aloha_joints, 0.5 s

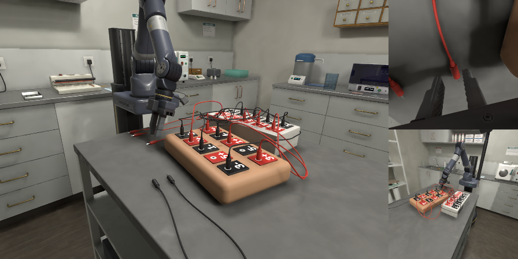R joints 18 48 89 -29 39 -87, 503 -214 891, 2 -33 -94, 100 2 1, 29. Torso joints 549. Base. Camera 1148 -602 1170, -70 63 -34, 66 75 2
[0.311, 0.845, 1.546, -0.505, 0.689, -1.519, 0.26, 0.549, 0.000, 0.000, 0.000]

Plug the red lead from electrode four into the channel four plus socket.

[0.092, 0.867, 1.653, -1.090, 0.821, -0.865, 0.26, 0.549, 0.000, 0.000, 0.000]
